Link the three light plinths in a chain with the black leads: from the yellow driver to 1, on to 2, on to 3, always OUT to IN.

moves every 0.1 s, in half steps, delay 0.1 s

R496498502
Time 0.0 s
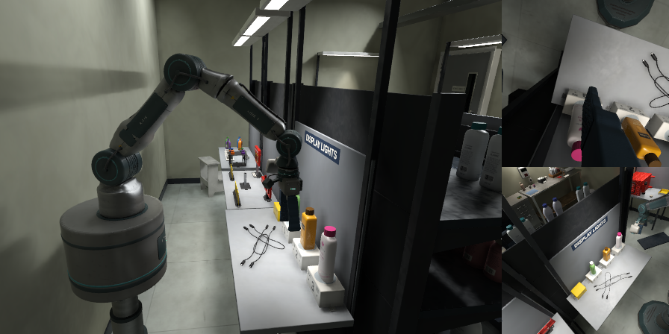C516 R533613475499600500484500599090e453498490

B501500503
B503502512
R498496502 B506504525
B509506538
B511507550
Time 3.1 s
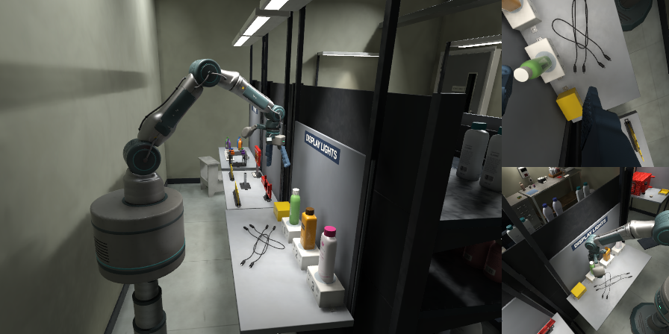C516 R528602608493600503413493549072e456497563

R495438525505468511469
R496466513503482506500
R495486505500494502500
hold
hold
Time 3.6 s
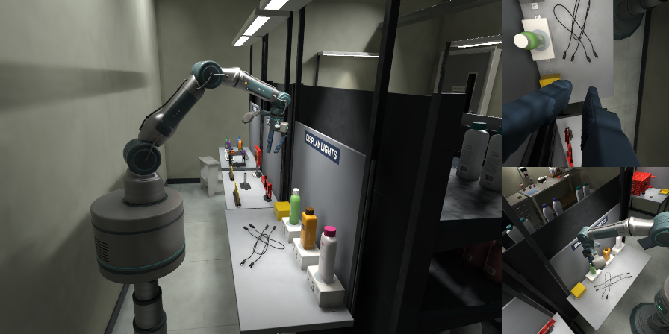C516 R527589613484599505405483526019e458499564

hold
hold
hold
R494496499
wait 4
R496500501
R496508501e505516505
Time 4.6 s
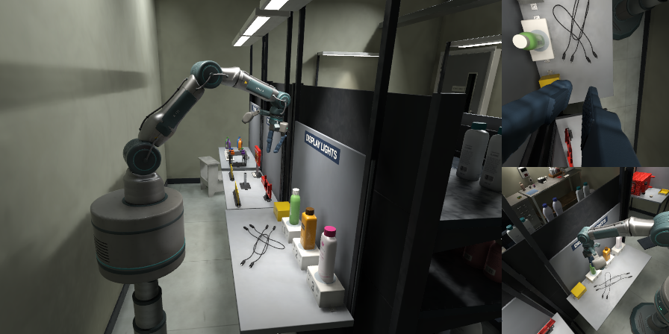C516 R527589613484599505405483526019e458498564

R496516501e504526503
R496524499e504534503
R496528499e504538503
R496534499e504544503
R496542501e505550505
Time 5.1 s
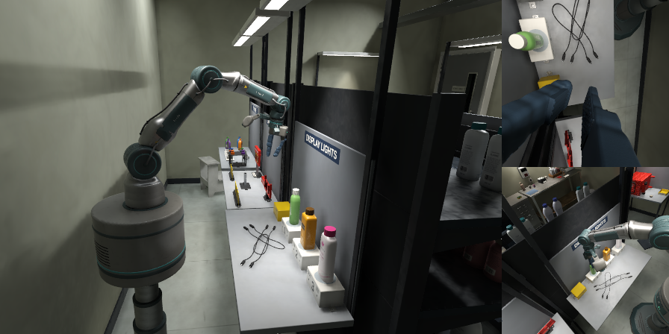C516 R527595613484599505405483526019e458504564

R496548501e507552505
R496554501e507552505
R496548499e507550505
R496544499e506550503
R496538499e504550503
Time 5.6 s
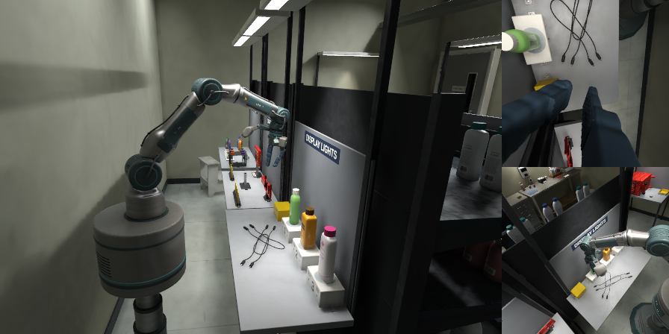C516 R527608613484599505405483526019e458516564

R496542501e504552503
R498542500e505552505
R498544500e507550505
R496540499e504548503
R496542499e504548503
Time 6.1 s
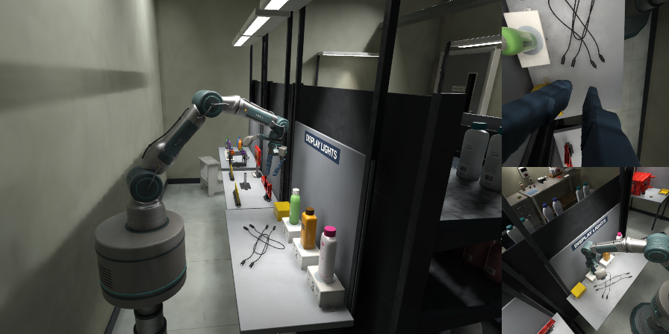C516 R527620613484599505405483526019e458528565

R496540499e504548503
R496538501e504548503
R496540501e504550503
R496540501e504550503
R498542500e504550503
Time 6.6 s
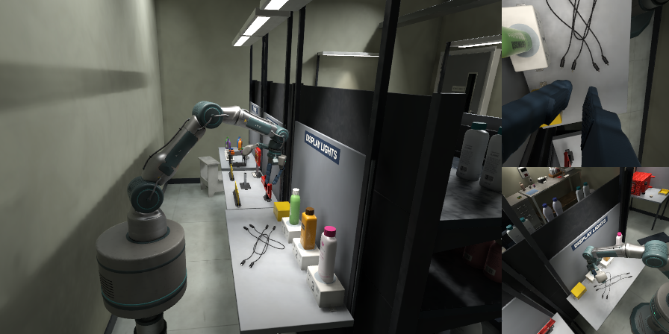C516 R527631613484599505405483526019e458539564

R498540500e504548503
R496540499e504548503
R496542499e504548503
R496540499e504548503
R498540500e504548503
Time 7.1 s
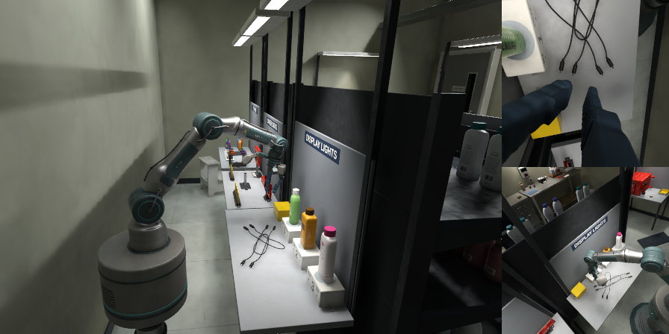C516 R527643613484599505405483526019e458551564

R498538500e504548503
R496540501e504548503
R496542499e504548503
R496542499e504548503
R498540500e504548503
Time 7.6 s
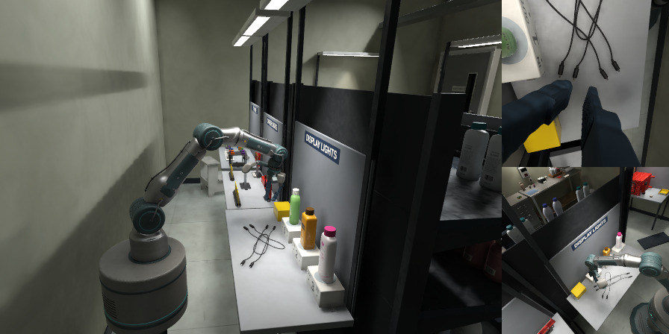C516 R527654613484599505405483526019e458562564

R498540500e504548503
R496540501e504548503
R496540499e504548503
R496540501e504548503
R498540500e504548503
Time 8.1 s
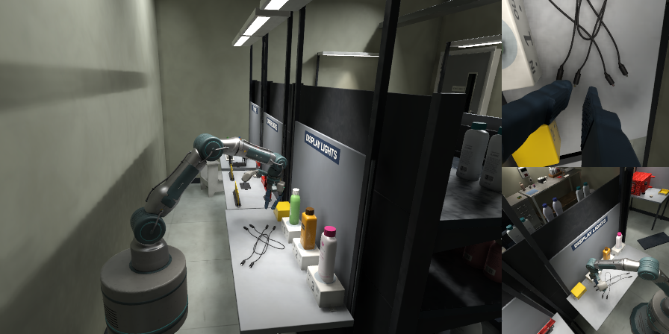C516 R527665613484599505405483526019e458573564

R498540500e504548503
R498538498e504546503
R496534499e502544502
R496526499e500544502
R496518501e502534502
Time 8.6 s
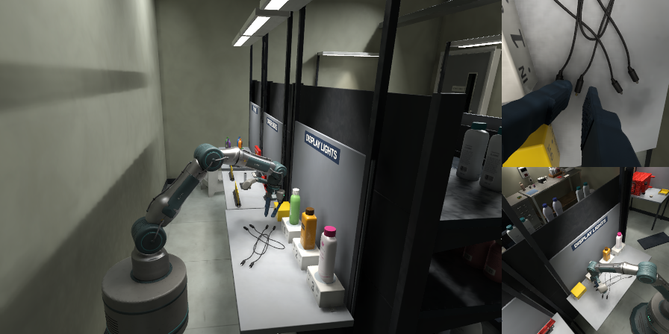C516 R527675613484599505405483526019e458584564

R498510500e504520503
hold
hold
hold
hold
R490524503501500508500
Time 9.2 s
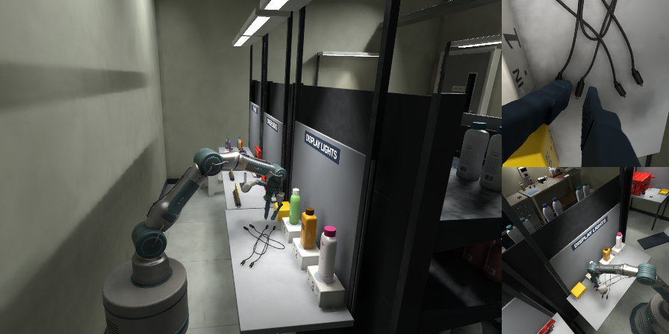C516 R527679613484599505405483526019e458588564

R483548506504498516500
R481562509504498518500
R481556507504498516500
R484546504503500510500
R490536501502500504496
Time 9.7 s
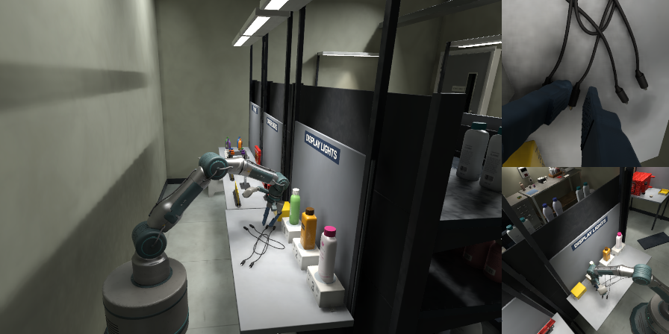C516 R524689615474596506407473525019e463594567

R494524501
R496516501500500500500
R496514501
R496514501500500502485
hold
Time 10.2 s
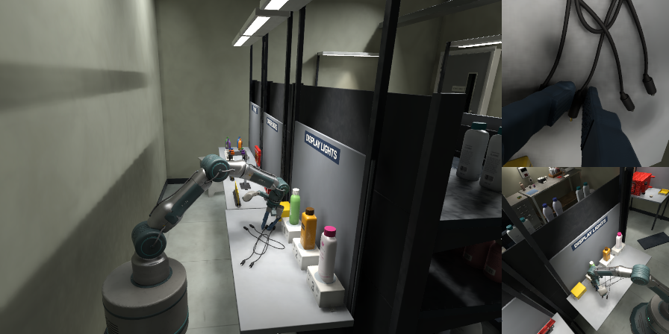C516 R523695615471595508408470524015e465596567

hold
hold
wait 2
R494504501
R494490503
R495464507500506498500
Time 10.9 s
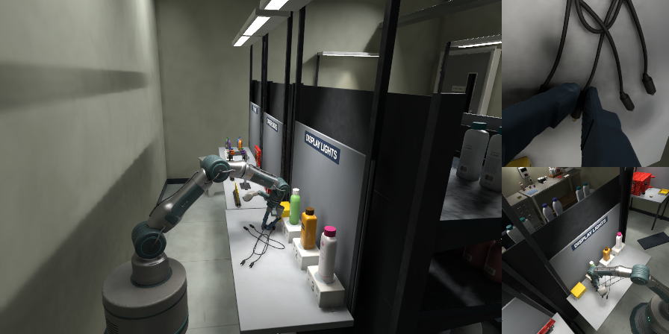C516 R523695615470595508408469524010e466596567

R496440513500514498500
R494442533500532500500
R495462555500550502500
R497484567502560502500
R497498569504562499500
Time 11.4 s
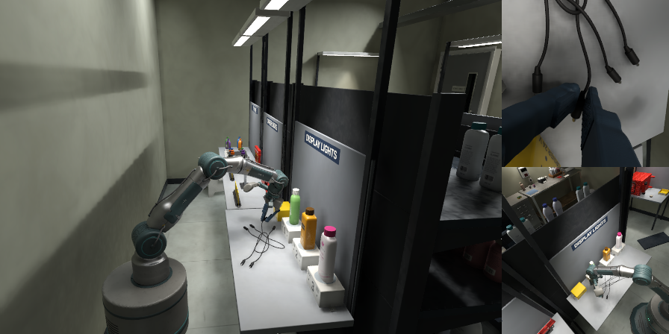C516 R522685622473595513416470544009e462593567

R497506567504562499500
R496508565502562500500
R497510557502564500500
R498510551504562499500
R505512538504558499500
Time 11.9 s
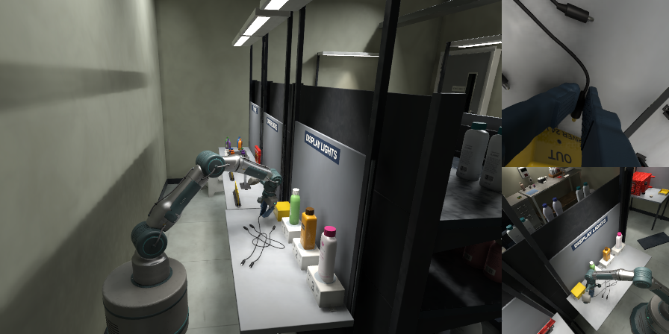C516 R522687639483595526453469583009e459592571

R513512526502552498500
R526508517502534498500
R536502512502516498500
R527500505500506500500
R510498501500502500500
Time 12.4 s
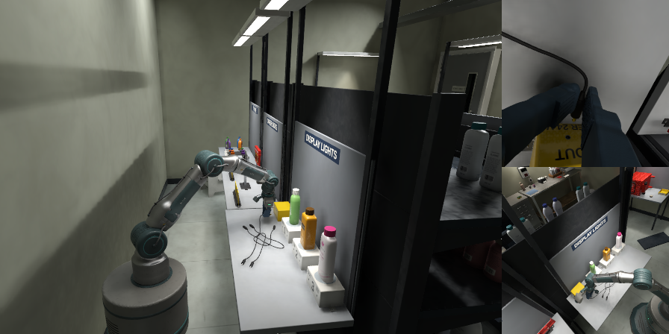C516 R527690646495595532486468594009e458593573

R498496498
hold
hold
hold
R508496501
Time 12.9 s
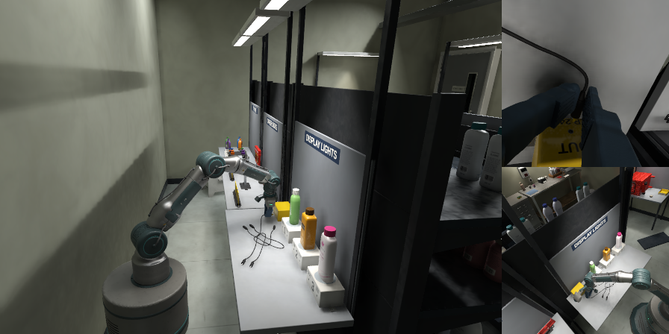C516 R529690646495595532487468594009e459594573

R516494502
R520494501
R516496502
R514498502
R514498502
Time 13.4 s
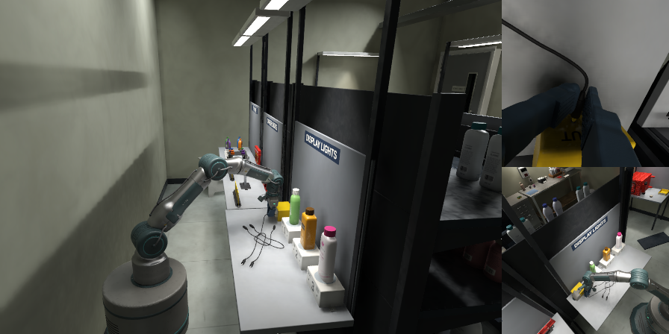C516 R533689647495595532487468594009e462597574

hold
R510498501
hold
R506498501
hold
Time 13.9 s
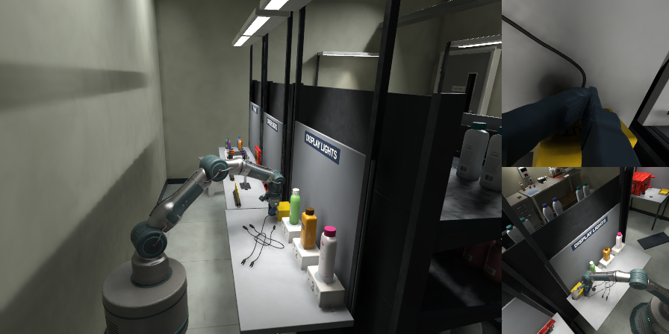C516 R535689647495595532487468594000e463598574

R494496499
R492496497
hold
hold
R493488495500500500519
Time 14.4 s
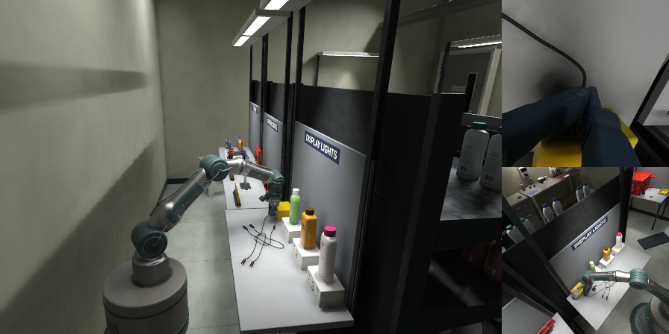C516 R534689647495595532487467594000e463598574

R487480492
R479478491
R473484493
R481492496
hold
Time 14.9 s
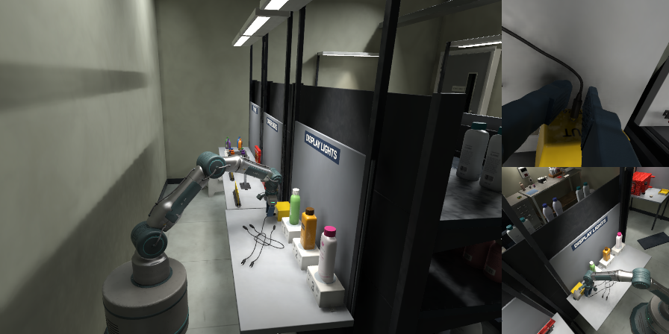C516 R530686645495595532487467594019e460594573

hold
hold
R496496499
hold
R496498501500498498500
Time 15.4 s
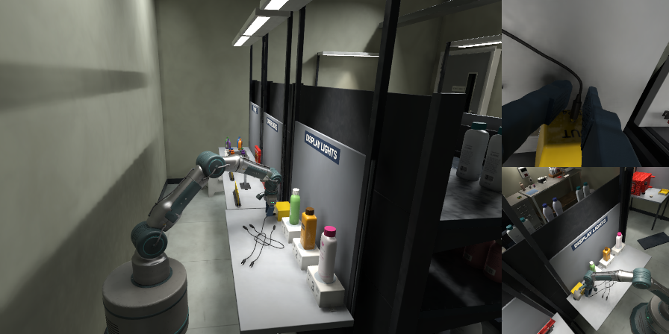C516 R530686645495595532487468594019e459594572

R492508501501490496500
R486520502501484494500
R486528502501486494500
R490530503499492496500
R496520501
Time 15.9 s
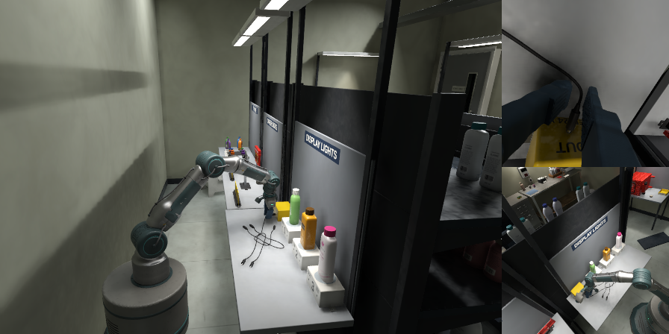C516 R529690645496594533478467592019e459593573

hold
hold
R498496498500500500481
hold
hold
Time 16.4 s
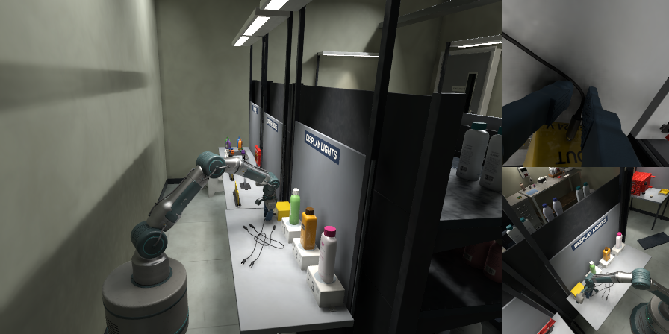C516 R528693645496595532477468592010e459594573

hold
R498496498
R500492498
R502488500
R506488501
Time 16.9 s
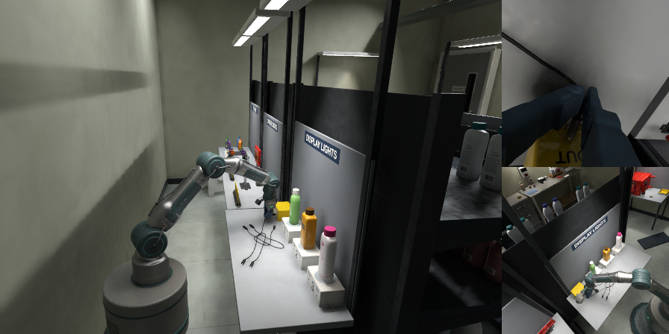C516 R528692645495595532477468592004e459594573

R514492502
R520494501
R526494501
hold
R524496501
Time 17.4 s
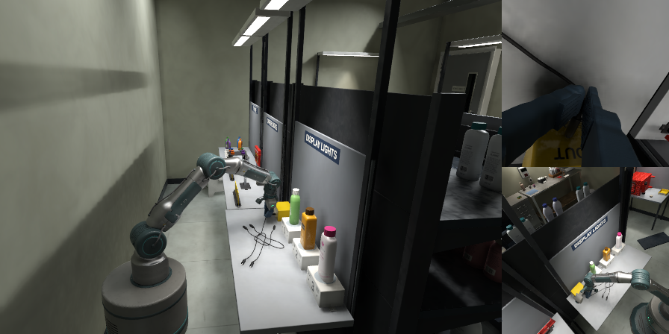C516 R529691646494595531477468592003e461596574

hold
hold
R512496498
R506496497
R499496496
R495496495
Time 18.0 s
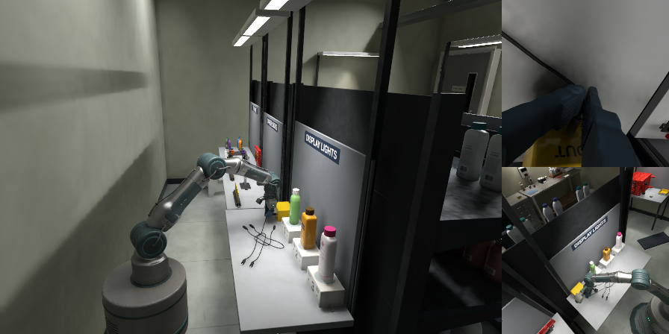C516 R529692646495595532477468592003e461596574

R493496495
hold
hold
hold
R494496499500500500513
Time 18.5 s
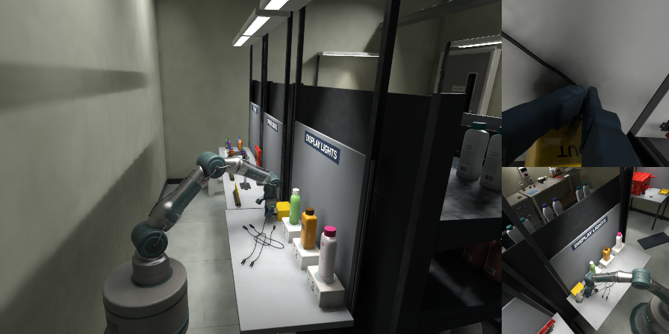C516 R529691645496595532477468592003e460594573

hold
hold
hold
hold
hold
R498486496
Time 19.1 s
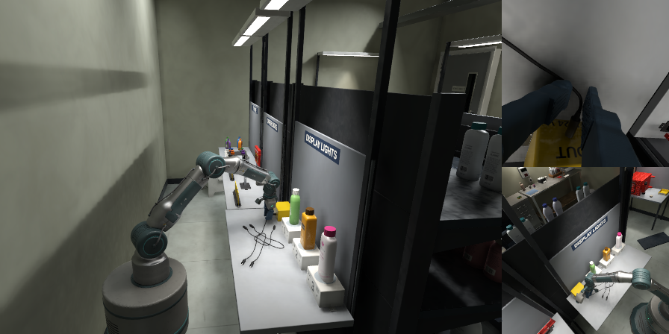C516 R529691645496595532477468592019e459594573

R497464492
R495446480500494500527
R489438465496484501500
R488448451492470499500
R488466439490454497500
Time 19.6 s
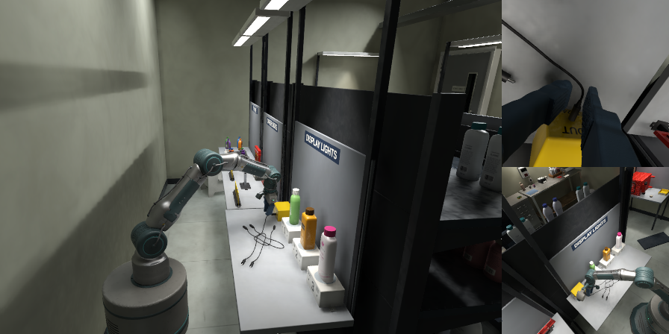C516 R528681640493595530470469590023e457590570

R489482433487442496500
R491484433487438494500
R492484435487438494500
R492484437487440492500
R491488445487440492500
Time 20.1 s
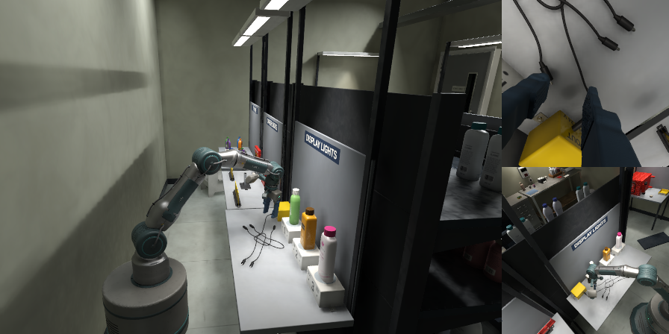C516 R526676623487598515427480565046e456588566

R492490455489440489500
R496500468491448491500
R495512480493462493500
R495518491496476497500
R496510497
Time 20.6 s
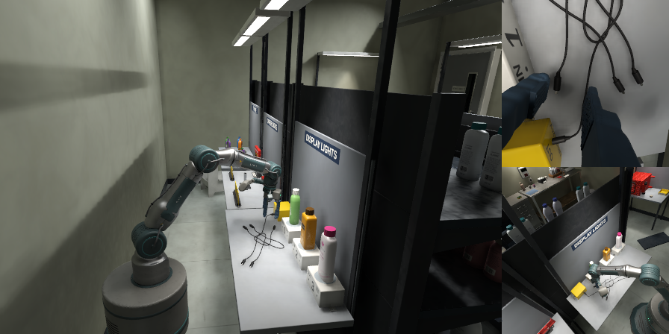C516 R525677614491600503404490527046e453585564

hold
hold
hold
R502524500500496498500
R508552501500490498500
R508566501500488500500
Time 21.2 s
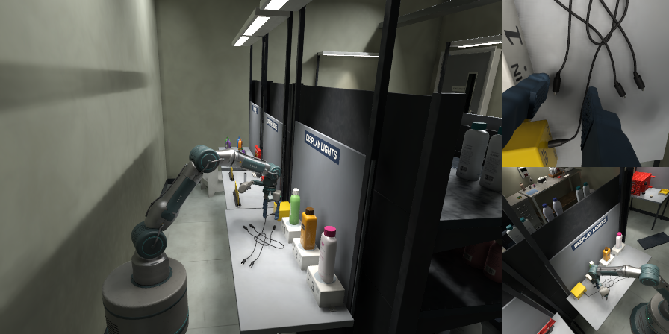C516 R525678614491600502404491525046e454585565

R508558501500490500500
R502544500
R496532501500498500491
R482516502501500504500
R468504504503500508482
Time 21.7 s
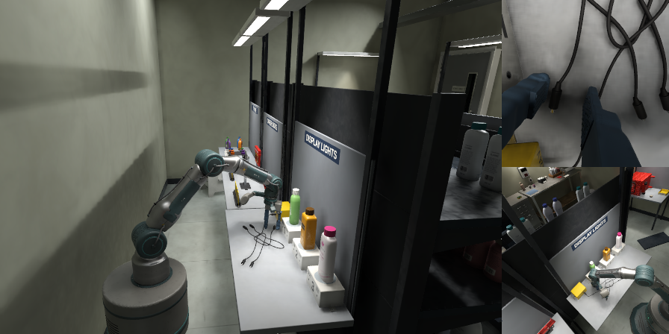C516 R527694614491600501402491517046e459590567

R462496505503500510500
R462498505502500514472
R462502503502500518500
R466504502505500522500
R472502502506500528500
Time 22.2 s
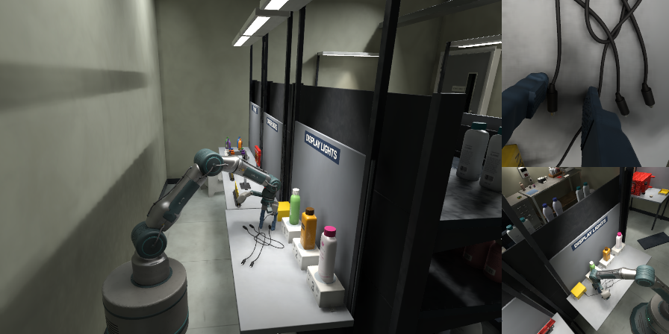C516 R520694615482598503403482517045e458590567

R488494500506500529500
R496492499505500520500
hold
hold
R496496501
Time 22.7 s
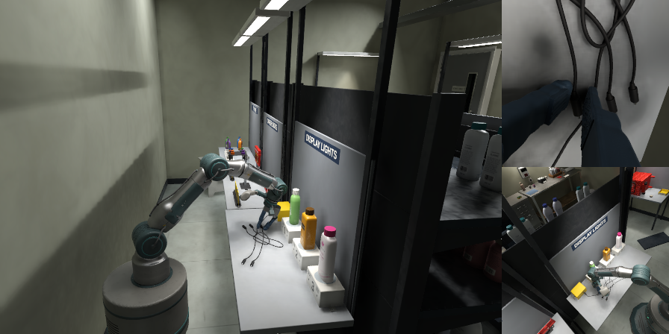C516 R517694615465593507408464516019e464595567

R498496500500500500496
R498500500
R500506500
R500510500
R502512500
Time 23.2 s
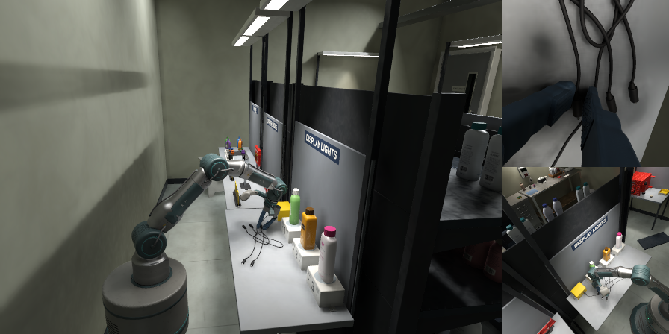C516 R517694616465593507408464516015e464595568

R500510500
R498508500500500500493
R496508501500500500494
R496508501500500500495
R496508501500500500495
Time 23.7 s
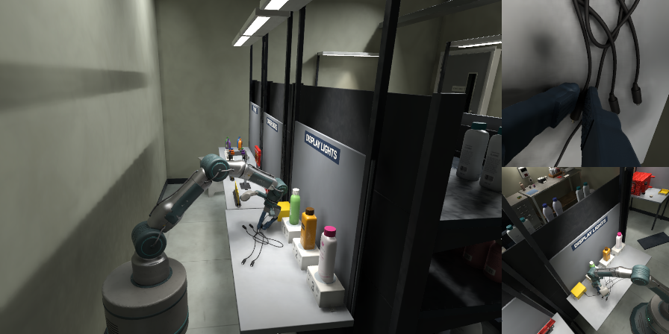C516 R517695615465593506408464516010e465596568

R496508501500500500495
hold
hold
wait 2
R496496501
R496482501500502500500
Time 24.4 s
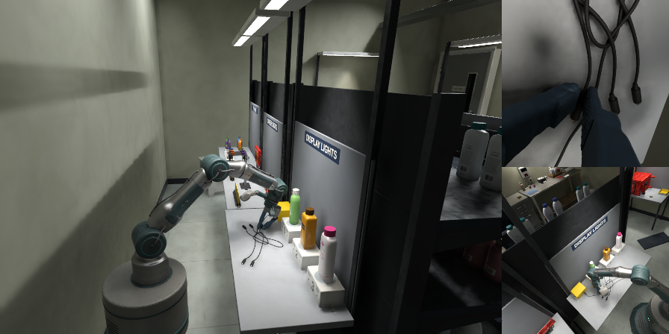C516 R517695615465593506408464516010e465596568

R498460500500510498500
R500444498499522494500
R505448493499540492500
R507464491497556490500
R513482488495564489500
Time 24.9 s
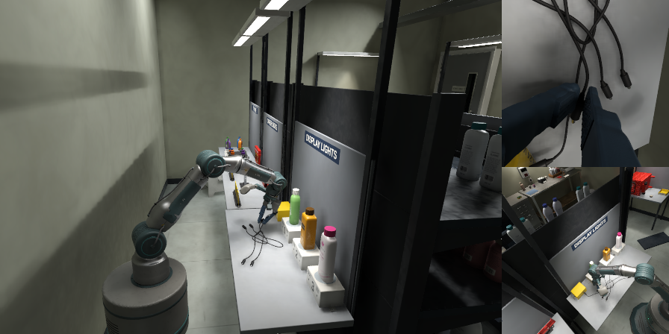C516 R518685615470595512412468536010e460590565

R514492486495564489500
R516500482493564489500
R518504480491564491500
R518508480491564491500
R519512477489564493500
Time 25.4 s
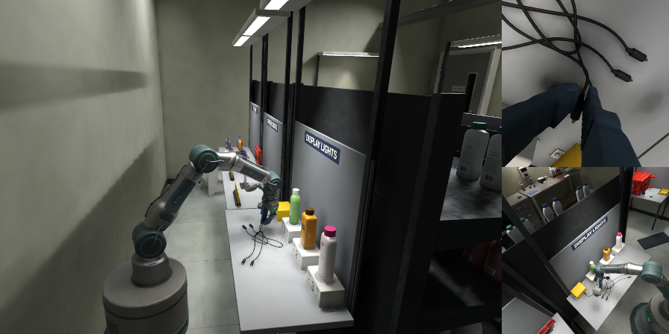C516 R523685611488598517446479581010e454583559

R521516477489560495500
R526520483491554495500
R535514491494534497500
R540506499496516499500
R528500500
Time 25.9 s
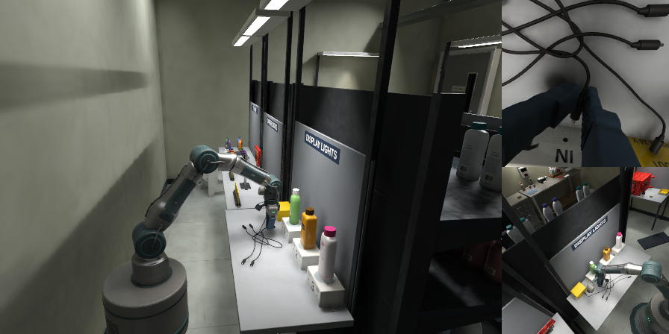C516 R530689607498599513484487598010e455584559

hold
hold
R496496501
R498498502
R506496503
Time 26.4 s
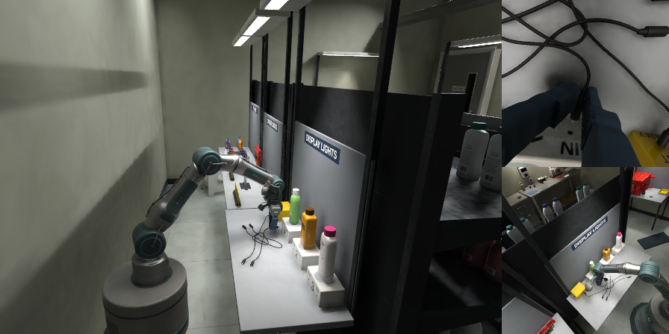C516 R533690607498599512486488598010e457586560

R514494502
R518494502
R516496502
R514496502
R512498502
